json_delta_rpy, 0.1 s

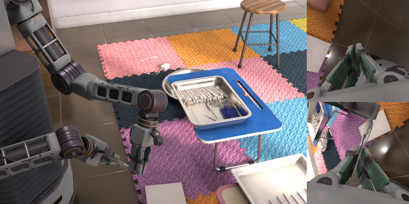R 497 144 415, 7 66 -75, -9 -75 -66, 8. L 604 148 415, -3 -44 -90, -10 -89 44, 4. Camera 1121 -551 1252, -45 70 -56, 86 52 -3

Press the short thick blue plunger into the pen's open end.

{"right": {"grip": 0.00}, "left": {"position": {"x": -2.0, "y": -0.3, "z": -0.7}, "grip": 0.00}}
